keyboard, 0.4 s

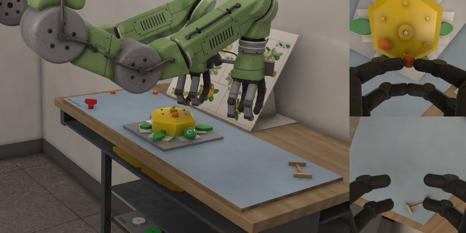R 180 393 1211, 0 100 0, 38 0 92, 40, tips 19 -28 131, 18 28 131, -18 28 131, -18 -28 131. L 68 425 1390, 1 100 0, 42 -1 91, 10, tips 18 14 131, 18 -12 131, -18 -6 128, -18 6 128. Base. Camera 522, 2 31 95, 100 -5 0

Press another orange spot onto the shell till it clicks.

R> x1 L> a2 f12 s4 e1 x10 thumb 0 1 1 index 0 -1 0
